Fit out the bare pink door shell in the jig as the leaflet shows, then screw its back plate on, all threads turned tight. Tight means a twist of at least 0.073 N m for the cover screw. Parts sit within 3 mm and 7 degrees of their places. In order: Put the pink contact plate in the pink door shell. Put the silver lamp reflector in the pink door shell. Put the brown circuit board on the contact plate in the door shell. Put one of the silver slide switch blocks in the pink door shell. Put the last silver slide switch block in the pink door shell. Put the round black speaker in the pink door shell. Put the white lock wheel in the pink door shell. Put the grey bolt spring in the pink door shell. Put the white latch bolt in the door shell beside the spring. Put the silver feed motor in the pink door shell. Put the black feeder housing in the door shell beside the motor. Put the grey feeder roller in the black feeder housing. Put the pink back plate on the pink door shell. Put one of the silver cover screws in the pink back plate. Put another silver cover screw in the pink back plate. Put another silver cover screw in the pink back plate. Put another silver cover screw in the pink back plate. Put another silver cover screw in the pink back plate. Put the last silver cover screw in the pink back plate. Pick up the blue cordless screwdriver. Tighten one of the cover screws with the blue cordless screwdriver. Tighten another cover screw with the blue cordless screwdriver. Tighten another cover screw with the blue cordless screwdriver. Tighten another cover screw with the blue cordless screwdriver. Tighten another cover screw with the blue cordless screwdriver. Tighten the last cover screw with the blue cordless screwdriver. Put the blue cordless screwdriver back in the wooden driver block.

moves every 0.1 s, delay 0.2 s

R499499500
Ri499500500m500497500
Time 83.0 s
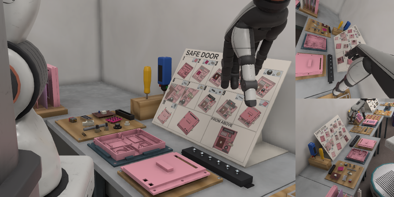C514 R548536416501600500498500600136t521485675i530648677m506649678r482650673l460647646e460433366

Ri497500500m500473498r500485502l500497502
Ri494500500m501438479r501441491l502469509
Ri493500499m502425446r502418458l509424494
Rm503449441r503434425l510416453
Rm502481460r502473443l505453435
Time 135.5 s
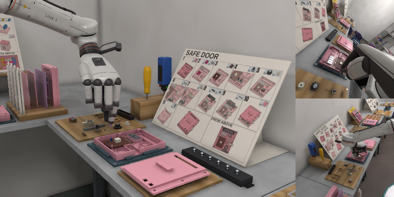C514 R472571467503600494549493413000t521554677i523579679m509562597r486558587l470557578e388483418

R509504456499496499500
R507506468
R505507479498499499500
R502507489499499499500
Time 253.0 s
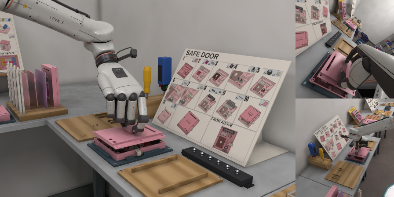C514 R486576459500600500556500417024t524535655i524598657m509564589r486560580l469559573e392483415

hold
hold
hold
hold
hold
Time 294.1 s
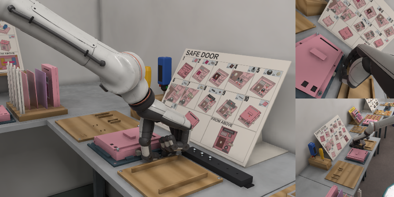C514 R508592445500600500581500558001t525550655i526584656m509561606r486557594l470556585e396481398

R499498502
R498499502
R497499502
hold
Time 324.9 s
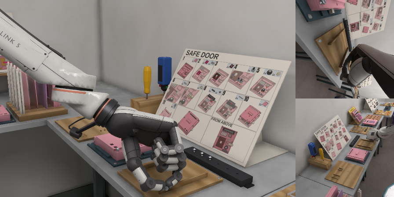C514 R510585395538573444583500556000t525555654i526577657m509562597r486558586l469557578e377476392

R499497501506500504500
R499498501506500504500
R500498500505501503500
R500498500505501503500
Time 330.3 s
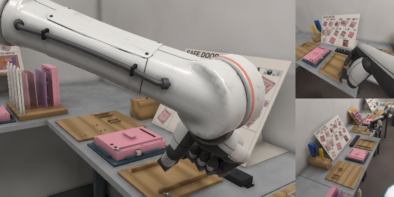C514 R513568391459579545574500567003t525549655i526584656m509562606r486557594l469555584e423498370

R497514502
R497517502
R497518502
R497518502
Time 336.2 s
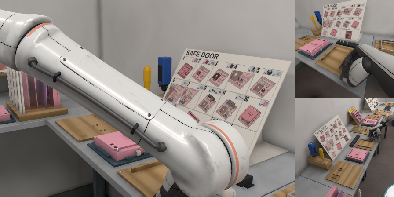C514 R510588395457579544571500570000t525554654i526577657m509562597r486558586l469557578e426501371

R499494500
R499495500
hold
R500498501
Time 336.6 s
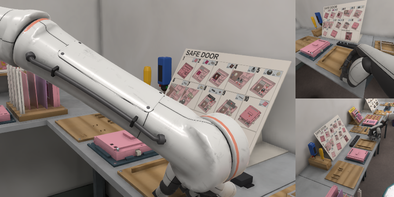C514 R510586395457579544571500570000t525554654i526577657m509562597r486558586l469557578e425500371

hold
R499499501
hold
hold
hold
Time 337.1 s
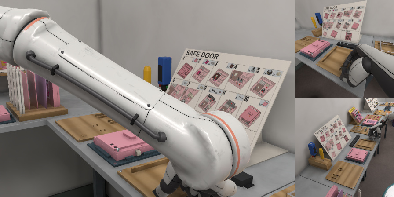C514 R510585395457579544571500570000t525554654i526577657m509562597r486558586l469557578e425500371

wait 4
R499497501
R499494501
R499489501
R497486503499500499500
R492484511496501496500
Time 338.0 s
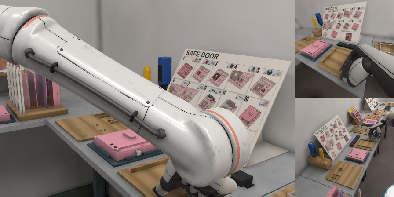C514 R510582395457579544571500570000t525554654i526577657m509562597r486558586l469557578e425500371

R485485520493502493500
R478488529490502490500
R475493534487502488500
R473494538486502487500
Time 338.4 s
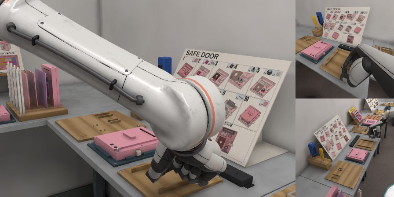C514 R504578403466586537573500568000t525554654i526577657m509562597r486558586l469557578e412489378

R471495539485503487500
R470496540485503487500
R469497541485503486500
R468497543483503486500
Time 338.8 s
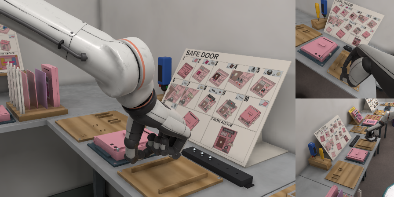C514 R492577421487598515576500565000t525554654i526577657m509562597r486558586l469557578e386478389

R471497539485502487500
R477497531488501490500
R482499524491501492500
R485499522492501493500
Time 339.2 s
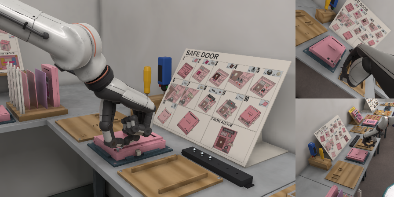C514 R482576435504600494579501562000t525554654i526577657m509562597r486558586l469557578e365475389

R484499522492501494500
R484500523492501494500
R485500521492501494500
R485500520492501494500
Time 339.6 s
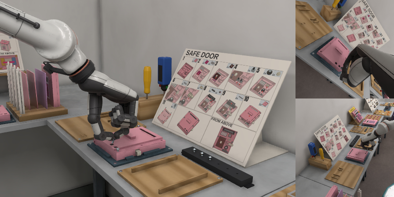C514 R476576444514597481580500560000t525554654i526577657m509562597r486558586l469557578e359476386

R485500521492501494500
R486500521492501494500
R483501524491501494500
R479502529488502492500
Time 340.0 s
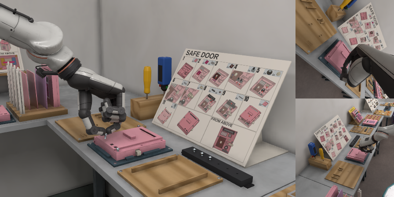C514 R470576453523592469581500559000t525554654i526577657m509562597r486558586l469557578e360476385

R478502533486502491500
R481504530488502492500
R484506523490502494500
R490505512494501497500
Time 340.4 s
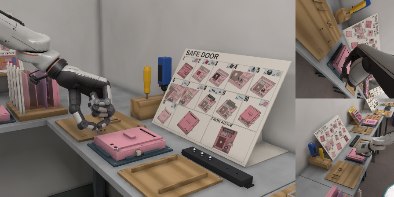C514 R462576464532583454583499556000t525554654i526577656m509562597r486558586l469557578e368475392

R496504505497500499500
hold
hold
hold
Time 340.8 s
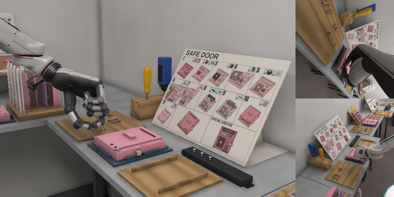C514 R460578467534579449583500555000t525554654i526577656m509562597r486558586l469557578e370476398

R500500500
hold
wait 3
R500499498
hold
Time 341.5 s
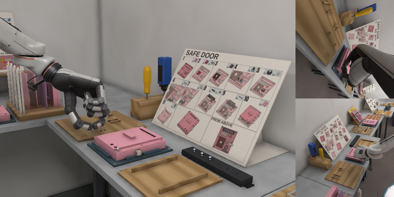C514 R460578468534579449583500556000t525554654i526577656m509562597r486558586l469557578e370476398

R500500498
R500500499
hold
hold
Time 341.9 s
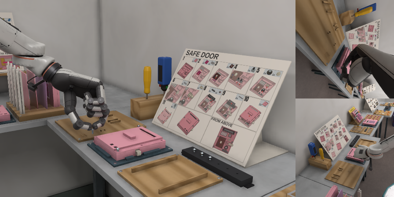C514 R460578467534579449583500556000t525554654i526577656m509562597r486558586l469557578e370476397

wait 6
R501500499501500500500t500503499i500498500
R503501498502500501500
R505501498503500502500
R505501498503500502500
R506501498504500502500
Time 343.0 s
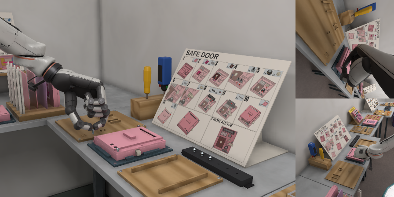C514 R461578467533580450583500555000t525555654i526577657m509562597r486558586l469557578e370476397

R505501497504500502500
R505500497503500502500
R503501499503500501500
R501502500
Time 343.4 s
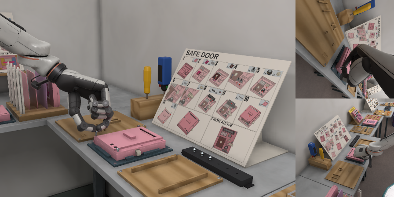C514 R463579466530584454583500555000t525555654i526577658m509562597r486558586l469557578e370475395

R500502499
R500502499
R500499500
hold
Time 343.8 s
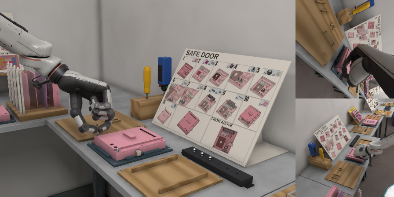C514 R464580466530585456583499555000t524555654i526577658m509562597r486558586l469557578e370475395

hold
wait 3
R499499499
R498497500
R496496501
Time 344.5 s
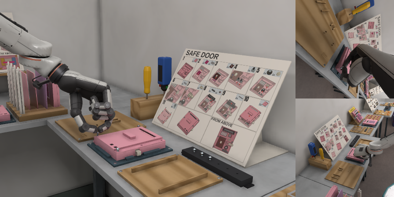C514 R464580466530585456583499555000t524555654i526577658m509562597r486558586l469557578e370475395

R495496502
R495496502
R496497501
hold
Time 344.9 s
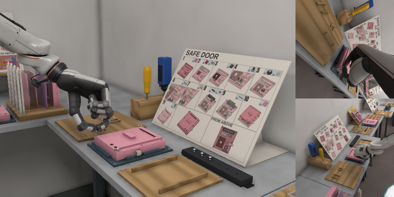C514 R462578467530585456583499555000t524555654i526577658m509562597r486558586l469557578e369475394

R499500500499500501500
Ri501497498
R500499500
hold
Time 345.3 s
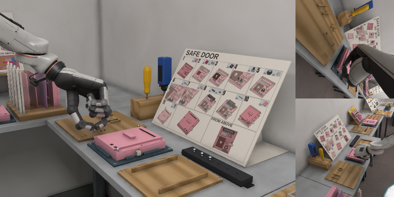C514 R461578467529585455583500555000t524555654i526577658m509562597r486558586l469557578e369475394

hold
hold
hold
hold
R501500499503500499500
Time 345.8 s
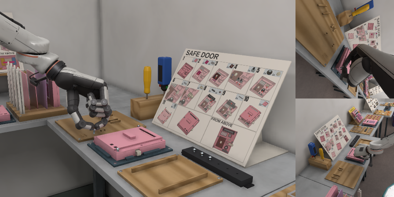C514 R461578467529585455583500555000t524555654i527577657m509562597r486558586l469557578e369475394

R503501497507500498500
R503502496509501497500
R503502496510500496500
R504502496510500496500
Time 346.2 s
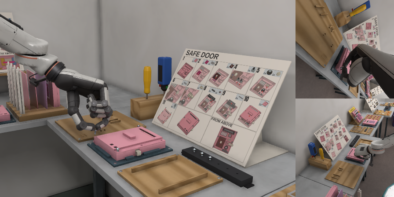C514 R462579466531587462583494555000t524555654i527577657m509562597r486558586l469557578e367475391

R503502496508500498500
R501502498
R500502499501500499500
R499502500
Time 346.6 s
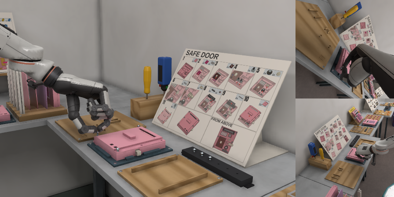C514 R464580465534590472583485554000t524555654i527577657m509562597r486558586l469557578e365475387

R499503500
hold
R500502500
R499503499
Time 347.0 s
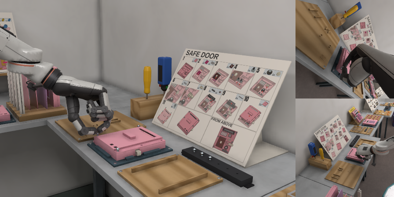C514 R464581466535589472583484554000t524555654i527577657m509562597r486558586l469557578e365475388

R499503499
R500499500
hold
hold
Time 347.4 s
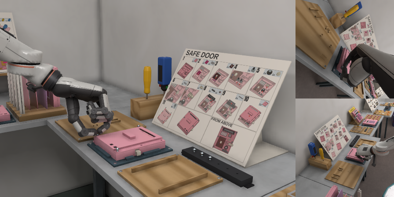C514 R464582465535589472583484554000t524555654i527577657m509562597r486558586l469557578e365475388

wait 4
Rt500501500i500499500
Rt500499500i500501500
hold
Rt500498500i500502500
Rt500496500i499506500m500500503r500500503l500500502
Rr500498504
Rm500500503r500498504l500500502
Rm500500503r500500503l501500502
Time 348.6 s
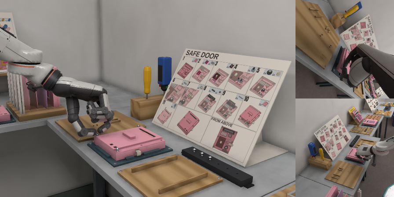C514 R464581465535589472583484554000t524552655i526581657m509562599r486558588l469557579e365475388

Rm500500503r500500503l501500502
Rm499500503l500500502
Rm499500503r500500502l500500502
Rl500499502
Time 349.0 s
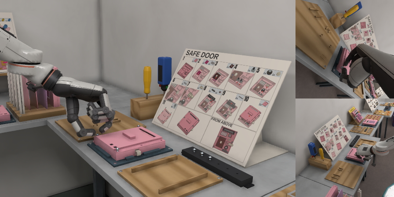C514 R464581465535589472583484554001t524550654i526583657m509562604r486556593l469557583e365475388

Rl501499501
R500498500m500500501l501499501
R500495499
R506492497500500501500
R515490494
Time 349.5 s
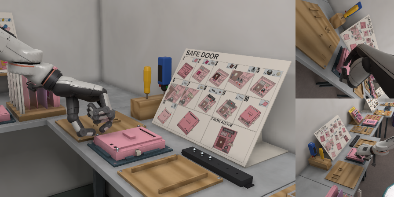C514 R464581465535589472583484554001t524550654i526584657m509561605r486557594l470555584e365475388

R528492489501499503500
R540494484502499504500
R550496480502499504500
R555498478502500504500
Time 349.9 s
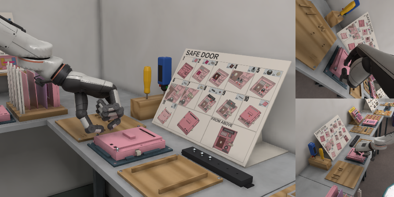C514 R478577460530592474583488554001t524550654i526584657m509561605r486557594l470555585e366475389

R559499477503500504500
R559499477503499504500
R560498476502499504500
R559499476502500503500
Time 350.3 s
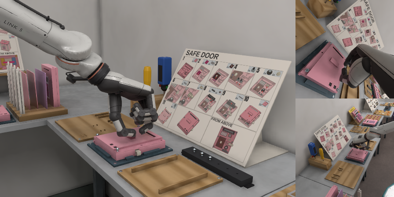C514 R500578451523594477583493555001t524550654i526584657m509561605r486557594l470555585e378476397

R560500475503500503500
R559500475503500503500
R552500478502500503500
R542501483501500502500
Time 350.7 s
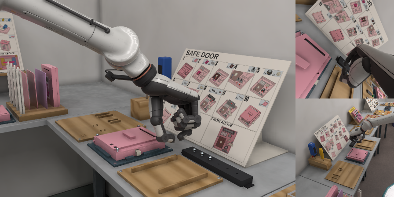C514 R528578439515597480583499555001t524550654i526584657m509561605r486557594l470555585e398482400

R530502488501500501500
R518502493501500500500
R508501497
hold
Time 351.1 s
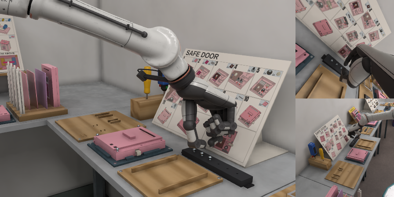C514 R539579435511598481583501555001t524550654i526584657m509561605r486557594l470555585e410488401

hold
hold
hold
hold
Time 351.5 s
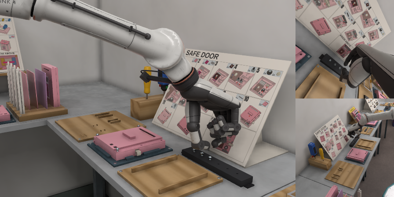C514 R540579435512597481583500555001t524550654i526584657m509561605r486557594l470555585e411488401

hold
R499499501
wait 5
R499501500
R499504500
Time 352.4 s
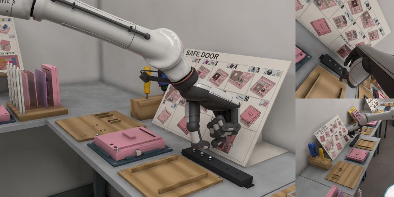C514 R540579435513597481583500555001t524550654i526584657m509561605r486557594l470555585e411488401

R499507501
R499509501
R499510501
R500509500
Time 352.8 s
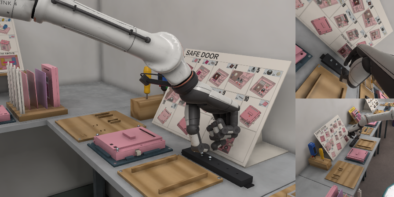C514 R540583435512597481583500555001t524550654i526584657m509561605r486557594l470555585e411488401

R500506500
R499503499
R499501500
hold
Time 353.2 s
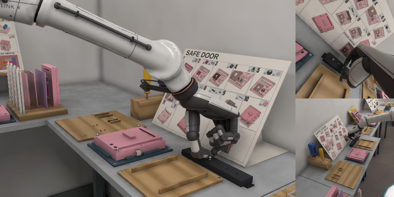C514 R540586435512597481583500555001t524550654i526584657m509561605r486557594l470555585e412489401

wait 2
Rt500505500i500494499
R499500499
Rt500504500i501494500
Rt500503500i501495500
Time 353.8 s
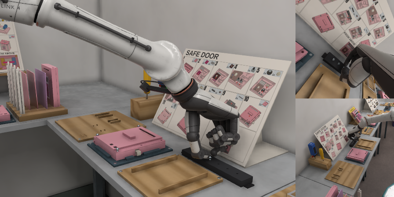C514 R540586435513597481583500555000t524555654i526579657m509561605r486557594l470555585e412489401

Rt500499500i500499500
Rt500500499i500499499m500500499r500501498l500500499
Rm500500497r500501497l500501497
Rt500502499i500498499m500500496r500501496
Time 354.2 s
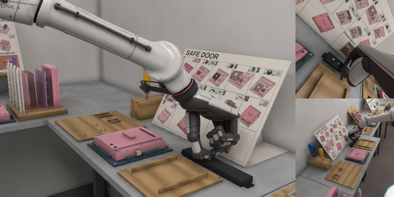C514 R540586435513597481583500555000t524554655i526578657m509561605r486557593l470555584e412489401

R499498500l500501498
R499497500m500500498
R499494500m500500498r499500499l501500499
R499490500
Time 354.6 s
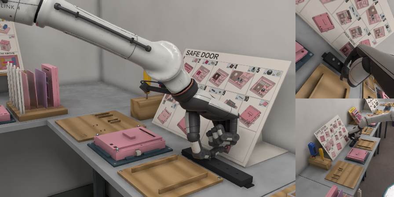C514 R540586435513597481583500555000t524554654i526577657m509562601r486558590l469557581e412489401

R499486500
R499483501
R495482504500499500500
R486483510500498500500
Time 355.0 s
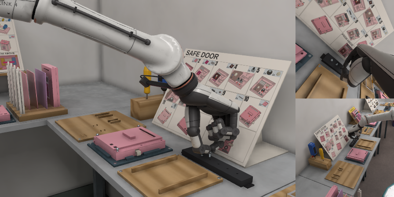C514 R540580435513597481583500555000t524554654i526577657m509562600r486558589l470556581e411488401

R474488519500496500500
R462494528500494500500
R455499534499493501500
R452500536500493501500
